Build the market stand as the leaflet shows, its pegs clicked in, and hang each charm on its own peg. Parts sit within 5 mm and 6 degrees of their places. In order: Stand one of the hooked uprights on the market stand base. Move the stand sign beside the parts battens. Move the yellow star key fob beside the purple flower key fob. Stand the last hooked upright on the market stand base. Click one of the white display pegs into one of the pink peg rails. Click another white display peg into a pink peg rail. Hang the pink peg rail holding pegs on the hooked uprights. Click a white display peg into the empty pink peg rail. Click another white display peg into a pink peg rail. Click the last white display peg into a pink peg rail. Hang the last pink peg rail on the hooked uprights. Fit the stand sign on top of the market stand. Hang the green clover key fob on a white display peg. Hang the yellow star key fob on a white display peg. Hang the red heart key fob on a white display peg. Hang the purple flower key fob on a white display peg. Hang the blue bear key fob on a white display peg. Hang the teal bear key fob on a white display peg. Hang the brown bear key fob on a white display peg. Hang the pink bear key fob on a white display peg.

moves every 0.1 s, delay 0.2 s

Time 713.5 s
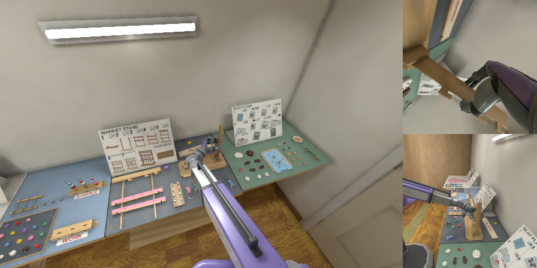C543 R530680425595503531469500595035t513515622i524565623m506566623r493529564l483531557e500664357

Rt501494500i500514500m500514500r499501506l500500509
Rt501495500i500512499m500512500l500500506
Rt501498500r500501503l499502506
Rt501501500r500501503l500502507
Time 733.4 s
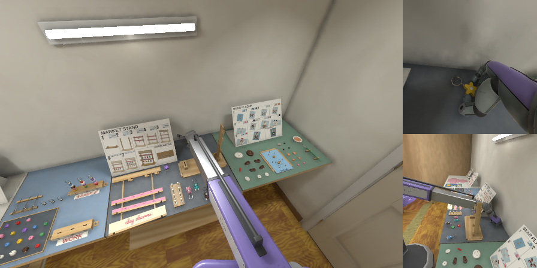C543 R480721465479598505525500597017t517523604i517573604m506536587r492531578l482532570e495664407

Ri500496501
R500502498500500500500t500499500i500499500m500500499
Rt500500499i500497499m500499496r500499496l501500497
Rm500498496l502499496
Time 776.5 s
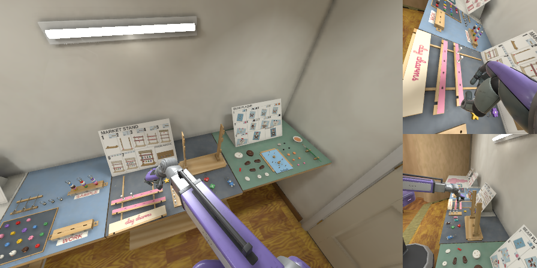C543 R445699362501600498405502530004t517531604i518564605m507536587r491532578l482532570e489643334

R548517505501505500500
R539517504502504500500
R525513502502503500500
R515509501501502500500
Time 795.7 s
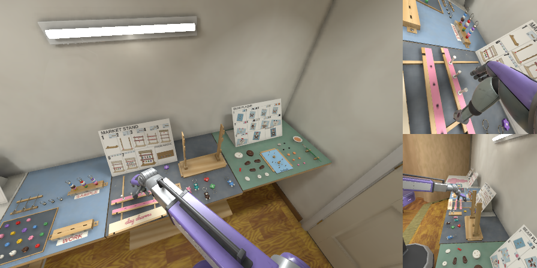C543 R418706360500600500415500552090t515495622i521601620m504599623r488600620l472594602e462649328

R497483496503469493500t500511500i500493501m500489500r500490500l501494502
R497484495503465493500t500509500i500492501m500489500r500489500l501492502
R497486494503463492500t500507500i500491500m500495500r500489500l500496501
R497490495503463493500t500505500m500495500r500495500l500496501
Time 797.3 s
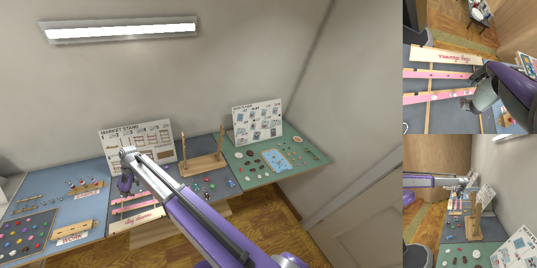C543 R414697356504598522471522407041t515520622i521575623m504576623r488576619l472579607e435638350

R498514502489471498500
R499512502491478499500
R499509501493486499500
R500506501496492500500
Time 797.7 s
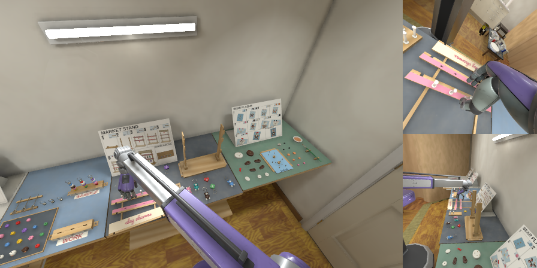C543 R413703356499600508516508402042t515519622i521576623m504576623r488576619l472579607e424645358

hold
hold
hold
hold
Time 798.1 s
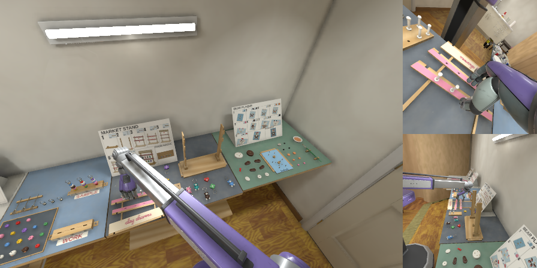C543 R412705356498600501530502404042t515519622i521576623m504576623r488576619l472579607e420649360

hold
R500504499
R500508499500500499500
R501515499
R501520499
R501520499
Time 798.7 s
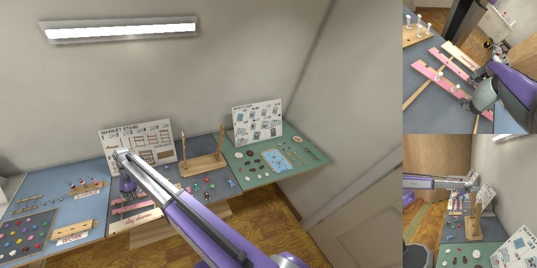C543 R412707356499600501529502404042t515519622i521576623m504576623r488576619l472579607e420650361

R500517499
R501512499
R501508499
hold
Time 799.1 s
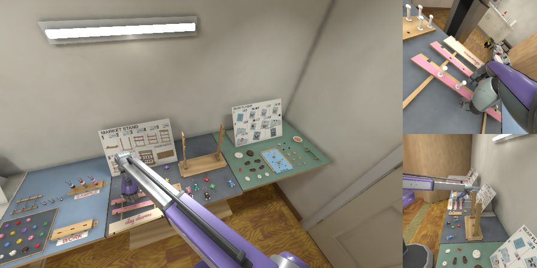C543 R412714356499600501529501404042t515519622i521576623m504576623r488576619l472579607e420657361

hold
hold
Rt500502500i500499500m500498500r500498500l500498500
Rt500505500i500496500m500495500r500495500l500495501
Rl500495501
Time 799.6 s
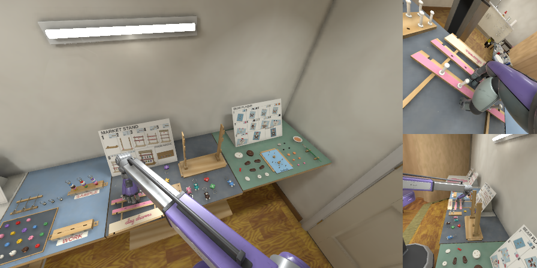C543 R413716356499600501529501404042t515519622i521576623m504576623r488576619l472578607e420658361

Rt500504500i500496500m500495500r500495500l500493500
Rt500504500i500496500m500495500r500495500l500495500
Ri500496500m500495500r500495500l500496500
Rt499504500i500496500m500495500r500495500l500495500
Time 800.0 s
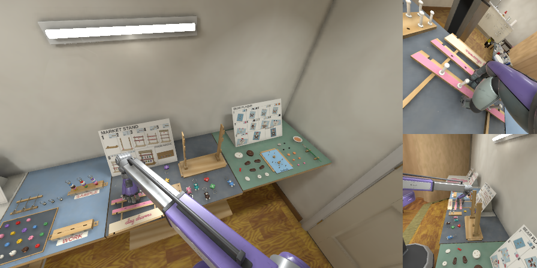C543 R413716356499600501529502404031t516525622i521572623m504570623r488570619l472571608e420658361

Rt499504500i500496500m500495500r500495500l500494500
Rt499500500i500496500m500495500r500495500l500495500
Rt500499500i500496500m500501500r500501500l500495500
Ri500496500r500501500l500495500
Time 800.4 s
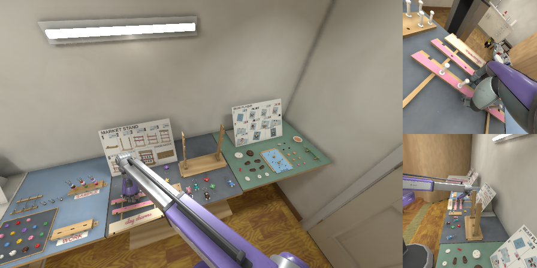C543 R413716356499600501529502404024t515527622i521566623m504565623r487565620l472565608e420658361

Rl500495500
Rt501510497i500496499m500495499r500499500l501499500
Rt502519494i500493498m500493498r500498499
Rt502524492i499489497m500492498r500497499
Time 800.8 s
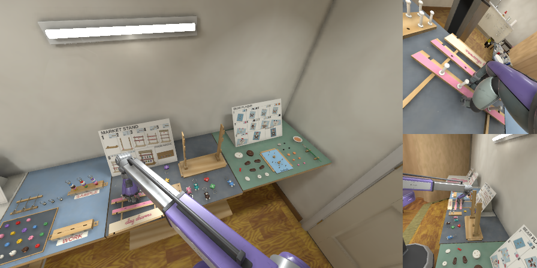C543 R413716356499600501529502404025t515525622i521564623m504566623r487565620l472559608e420658361

R500498499t502522493i499488497l500501500
R501494498t501520493m500492497
R502487493502501500500i500486497
R504479487503501501500
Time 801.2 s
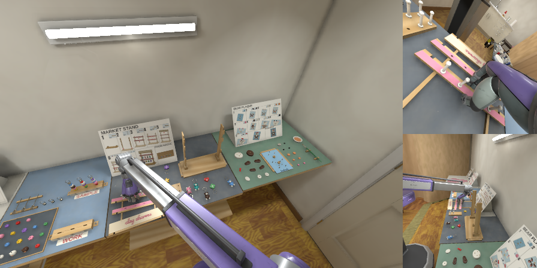C543 R412716356499600501529502404021t516529622i521565623m504564623r487564619l473560608e420658361

R507473474504501501500
R510470463503500502500
R512471457501500501500
R514475460498499499500
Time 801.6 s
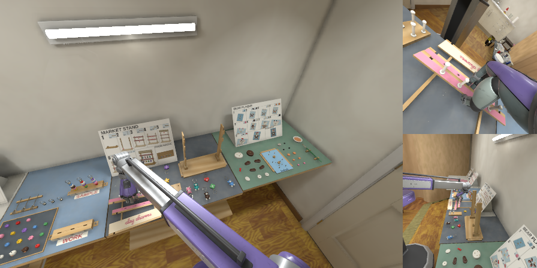C543 R414707350498600505528506404021t515528622i521564623m503564623r487564619l473560608e422651355

R512482470496499498500
R509488480496499498500
hold
R502498496
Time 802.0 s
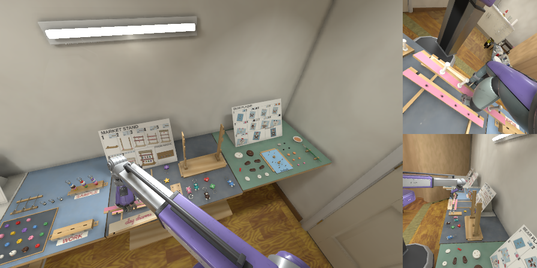C543 R419698336499600503529503404021t515528622i521564623m503564623r487564619l473560608e427642340

hold
hold
B499496500
B498486500
B495471500
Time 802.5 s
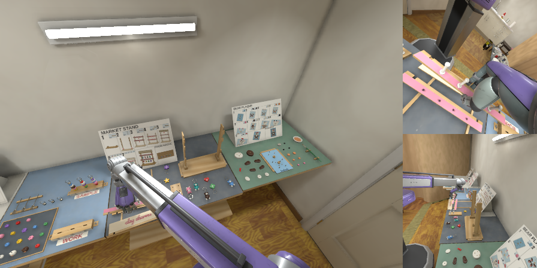C543 R419697335500600502529502404021t515528622i521564623m503564623r487564619l473560608e427642340

B492456500
B490446500
Rt500520493i499488497 B490441500
B490441500
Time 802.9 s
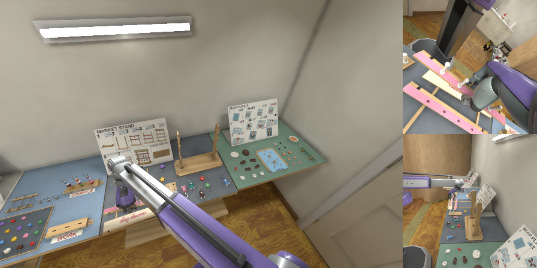C543 R420697332500600502530502405021t515528622i521564623m503564623r487564619l473560608e429642338

B490445500
B491454501
B494467500
B497482500
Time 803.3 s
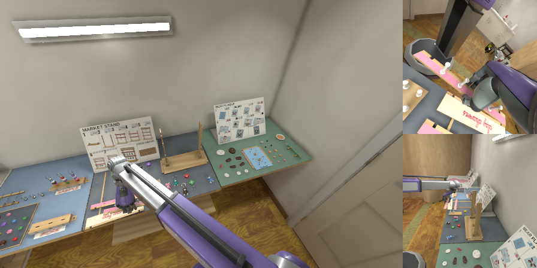C542 R420695332499600502531502405021t515528622i521564623m503564623r487564619l473560608e427640338

hold
hold
hold
hold
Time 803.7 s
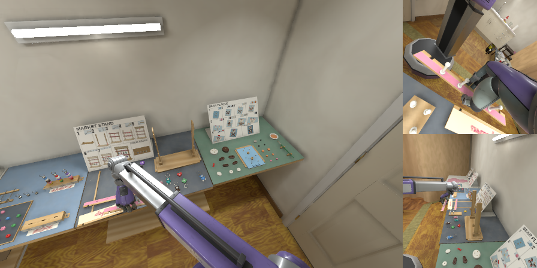C543 R416703334499600502531502405021t515528622i521564623m503564623r487564619l473560608e424648341

R505498503503501501500
R507497508506501502500
R514496517512503505500
R520494525518504507500
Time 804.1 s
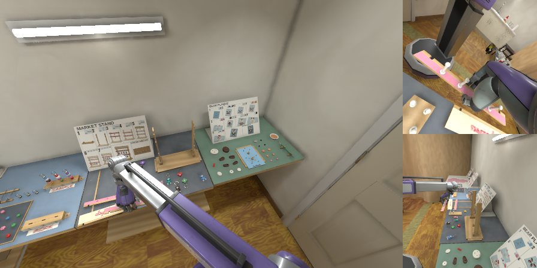C543 R417703335499600503530503405021t515528622i521564623m503564623r487564619l473560608e425648341

R528492533523504509500
R532491538526504509500
R535491541528504509500
R536491542529504509500
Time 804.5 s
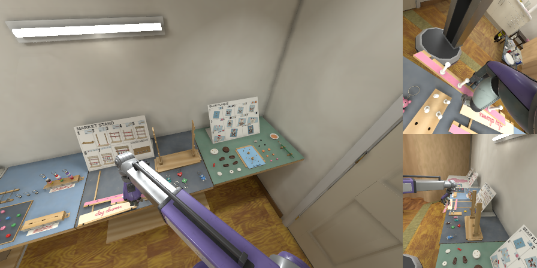C543 R423701345492597524525525406021t515528622i521564623m503564623r487564619l473560608e436642339

R537491543530503509500t499520493m501492497
R538492545530502508500
R537492546530501507500
R536493547531500506500
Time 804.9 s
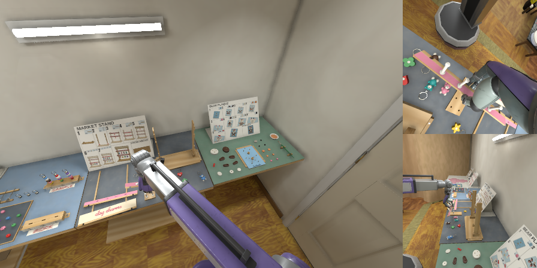C543 R436697363483580558515560421021t515528622i521564623m504564623r487564619l473560608e455638335

R534493549531499506500
R533494551530499506500
R530494554530498506500
R527494553529497505500
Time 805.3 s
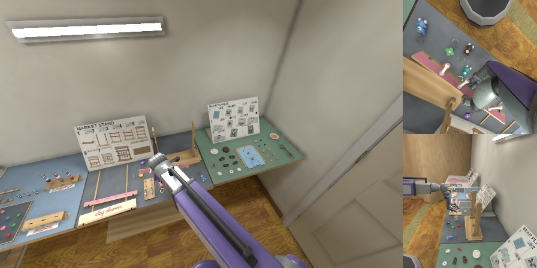C543 R450694383477550584508587451021t514528622i521564623m504564623r487564619l473560608e472641332

R522495548526497504500
R517496540522497504500
R511497528515498503500
R506498517510498502500
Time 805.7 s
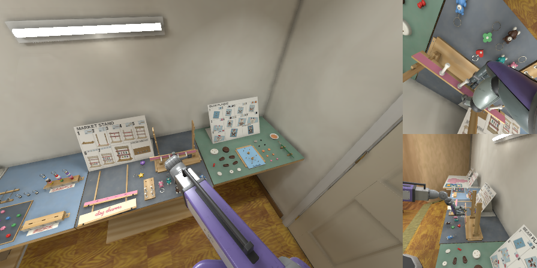C543 R460690406471511595502599489021t514528622i521564623m504564623r487564619l473560608e485652338

Rt501520493
R501500501
hold
hold
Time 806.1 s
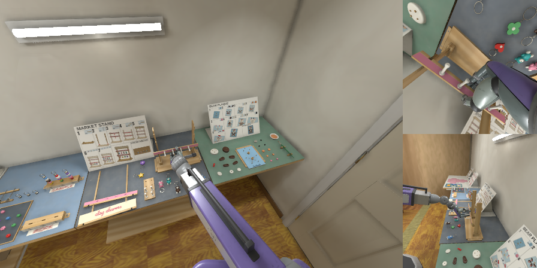C543 R462689413469500595499600500021t514528622i521564623m504564623r487564619l473560608e487655340

R501500499
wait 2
R499499501500500499500
R498498504
R497497508500500498500
R497498510
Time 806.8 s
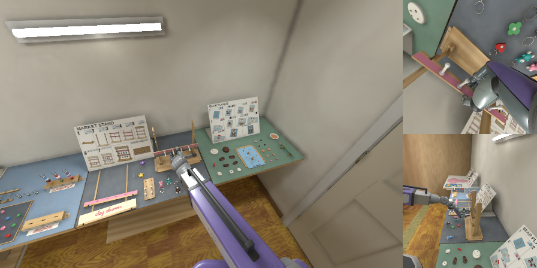C543 R462689413469500595500600500021t514528622i521564623m504564623r487564619l473560608e487655341

R497501509
R498505506t502519494r500499500
R500508502
R501509500
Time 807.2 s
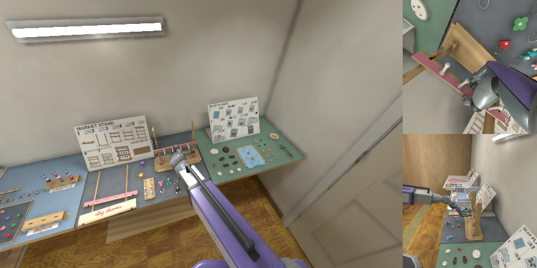C543 R461689417469500595502600500021t514528622i521564623m504564623r487564619l473560608e485654344

R501508499
R501507499
R502504499
R503502499
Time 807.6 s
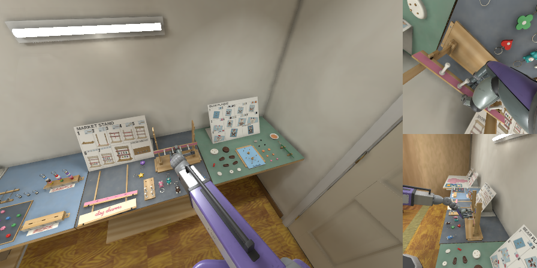C543 R460692418469500595502600500021t514528622i521564623m504564623r487564619l473560608e485657345

R504501500
R504501500
Rt502521493r500498500
R501501499
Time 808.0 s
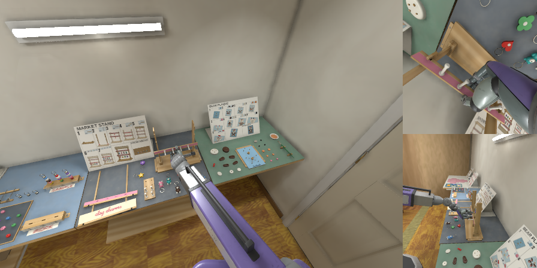C543 R461693418469500595502600500021t514527622i521563623m504563623r487564619l473560608e486658346

R499503498
R497504498
Rr501497499
R499501498
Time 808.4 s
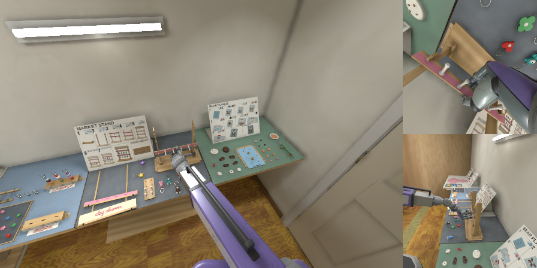C543 R461694418469500595502600500021t514528622i521563623m504563623r487564620l473560608e485659346

hold
hold
hold
Rt501511497i500494499m500496499r500499500
Rt500501500i500501500m500501500r499500500
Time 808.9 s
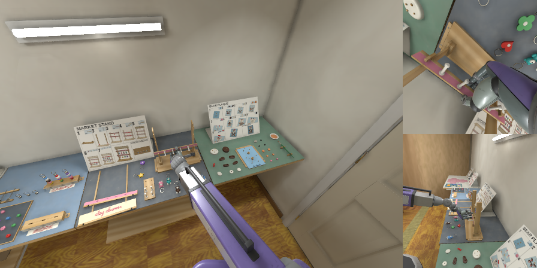C543 R460694417469500595502600500021t515527622i521563623m504563623r488563619l473560608e485659345

Rt500499500r500501500l500501500
hold
Rt500499500i500501500m500501500r501501500l500502500
Rr500502500l500502500
Rt500496500i500506500m500505500r500505500l500507500
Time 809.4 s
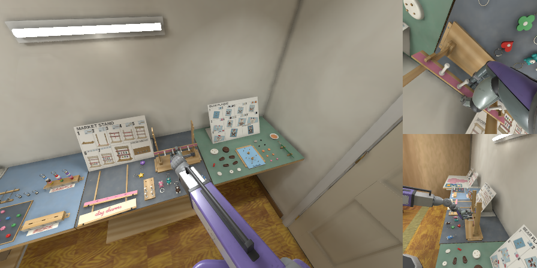C543 R460694417469500595502600500024t515525623i521565623m504565623r488564620l473561608e485659345

Rt500494500i500509500m500508500r500510500l501507500
Rt500494500i500509500m500509500r500510500l501509500
Rl500511499
hold
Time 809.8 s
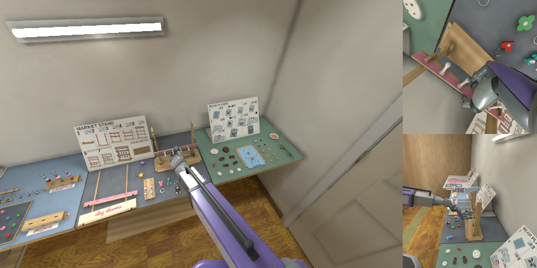C543 R460694417469500595502600500033t514522623i521570624m504570623r488570620l473567608e485659345

hold
hold
hold
hold
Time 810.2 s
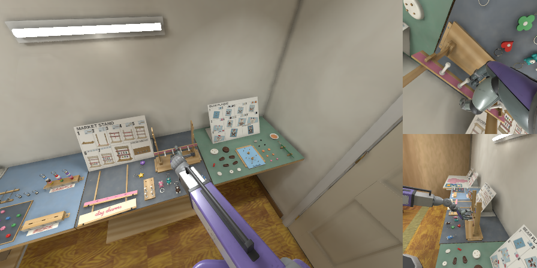C543 R460694417469500595502600500042t514519623i521576623m504576623r488577620l473578607e485659345

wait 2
R501500498
R502500493
R505500485
R508500476
R510500468
R510500469
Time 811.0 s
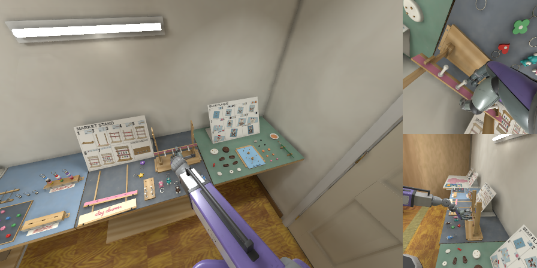C543 R462694414469500595502600500042t514519623i521576623m504576623r488577620l473578607e486659343

R508500476
R505500486
R503500493
hold
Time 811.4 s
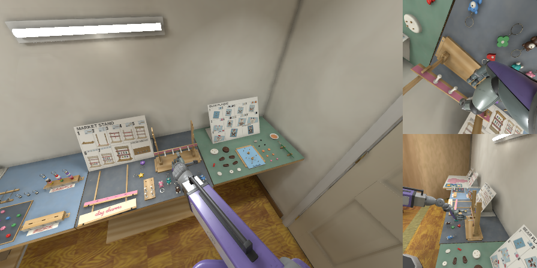C543 R465694403469500595502600500042t514519623i521576623m504576623r488577620l473578607e490659332

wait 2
Ri500502500
Rt500494501i499508500m500491496r500495499l500499500
Rt500483501i497518498m501476487r501479492l502488500
Rt501476500i496523496m501469478r502463476l505469491
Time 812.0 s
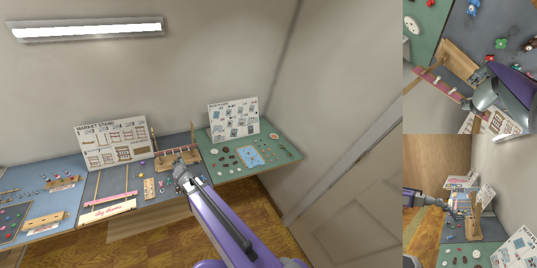C543 R465695403469500595502600500043t514518623i521577623m504575623r488576620l473578607e490659331

Rt501478498i496519495m502472471r503465466l507462476
Rm501485481r503478472l507469466
Rt500494499m501493490r501492485l504487476
Rm501497494l502497487
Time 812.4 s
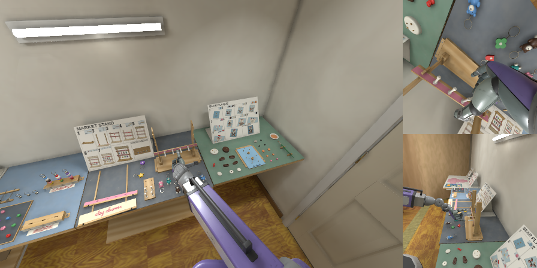C543 R465695403469500595502600500064t515492622i516603619m506539594r491535587l480537586e490659331

Rm500499495r500499497l501499495
R499499498500501502500t500505500i500497501r501499495l501499496
R497499496498503504500t500508500i500494502
R493498492495507509500t500511500i500491503r500499497
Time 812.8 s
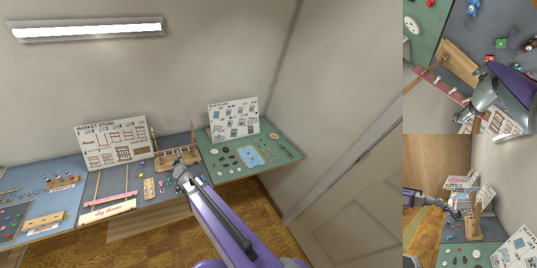C543 R465694403469500595501600500064t515491622i516603619m506537587r491532581l481533572e490659331

R489497487492511516500t500510499i500490502
R485496482489515522500t500510495i499490498
R482497480486519526500t500511488i500490492
R479498478483521528500t500510486i500491487
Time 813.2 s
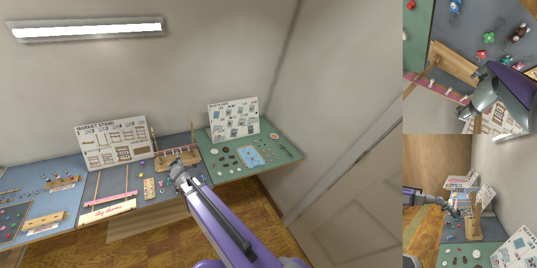C543 R462694400479504598486599493047t515503622i516593621m506537587r491531579l482533570e487657330

R479500479482522528500t501509489i501491486
R479501479482522528500t501509493i501490491
R480503480482522527500t501509496i501490496
R480504479481523526500t501510498i501490499
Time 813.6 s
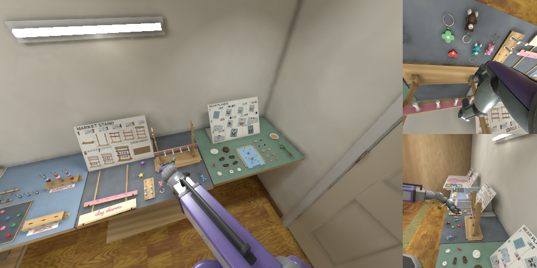C543 R455694392503523597448583482027t516516607i516580607m506537587r491531579l482533570e481652327

R480505480480523525500t501510499i501490500
R480507481479523524500t500501499i500498499m500499499r500500499
R481508482479523524500t500503498i501496498m500498497r500499496l501499498
R482509483479524523500t500497500i501497500m501500500r500500499l501500500
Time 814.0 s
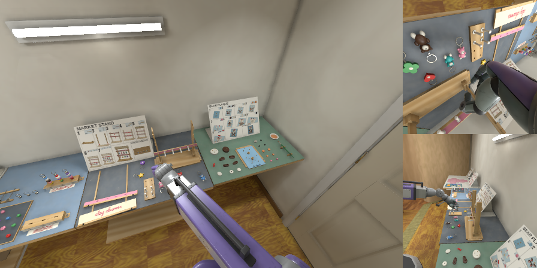C543 R448697384519551584418555486009t517528604i517568605m506537587r491531578l482533570e476648326

R482510483478524523500t500501500m500501501
R482512484478525522500t500503501r500500501
R483513485477525521500t500503500l500500501
R483515485477525520500t500504499i500495498m500499499r500500498l501500500
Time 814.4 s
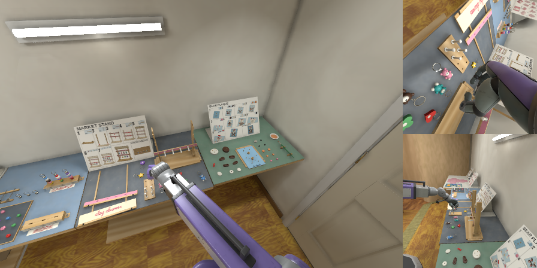C543 R440702376523578558403525504008t517527604i518565605m506536586r491531578l482532570e472648328

R483516486476525520500t501500500i499500500m500499500r500500499l500500501
R484516487477524518500t500501500m500500501
R487516489479522516500m500501501
R490513491484517513500i500501500
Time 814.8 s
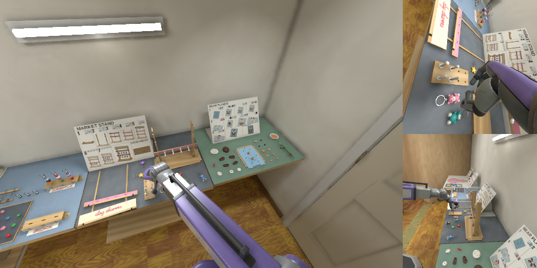C543 R433708369513596523406505533004t518531604i518563605m506536586r491531578l482532570e470651331

R494509493489512509500
R497505495494507505500
hold
hold
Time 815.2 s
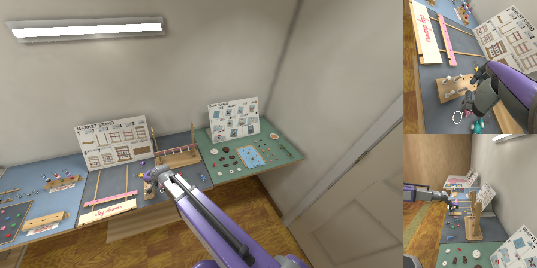C543 R429713366501600501414500552004t517531604i518565605m506537587r491531578l481532570e470656333

hold
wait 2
R500504499
R499510499500499500500
R499516499
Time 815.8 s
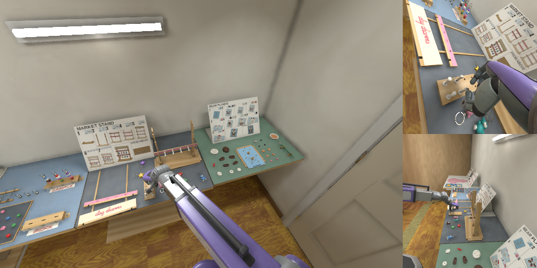C543 R428714365500600500415500553004t517531604i518565605m506537587r491531578l481532570e470657333

R500519499
R501517499
R501512499
R501507499
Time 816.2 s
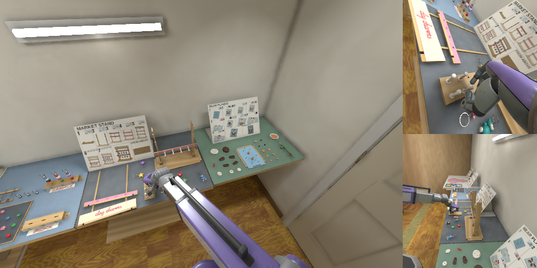C543 R428720365500600500415500552004t517531604i518565605m506537587r491531578l481532570e470661333

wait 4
Rt500501501i500498500
Rt500505500i500495499
hold
Ri501495499
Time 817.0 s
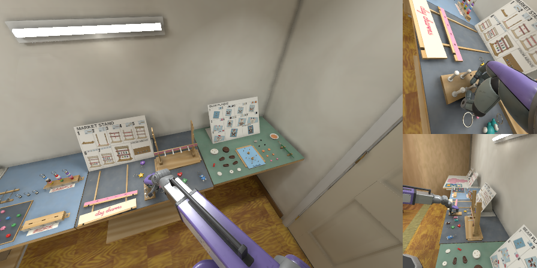C543 R428722365500600500415500552004t517532604i518564605m506537587r491531578l481532570e470664333

Ri501495499
Rt500501500i501495499
Rt500502500i500496499
Rt500503500i500496499
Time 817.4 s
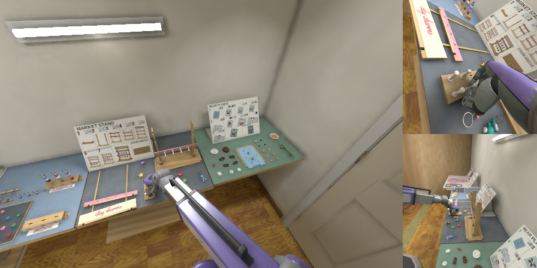C543 R428722365500600500415500552000t517536604i519558604m506537587r491531578l481532570e470664333

Rt500501499i500498499m500499499l501500500
Rt501503497i501496497m500498496r500499497l501500498
Rt501505496i501495496m500498496r500499496l502499496
R500498499m500498496r500499496
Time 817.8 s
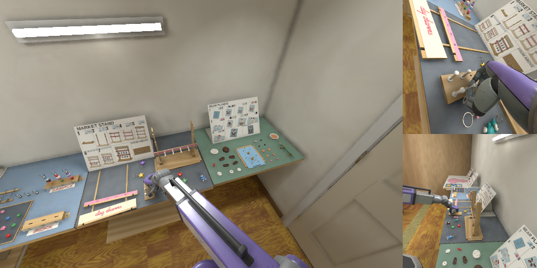C543 R428722365500600500415500552000t517537604i519555604m506536587r491531578l482532570e470664333

R500495499t500506498i501494497m500498496r500499496l502500496
R499488500501501500500m500498496r500499496l502500496
R497482502502501500500m500499496r500499496l501499496
R491475503503502499500t501506497m500499496r500499496l501499496
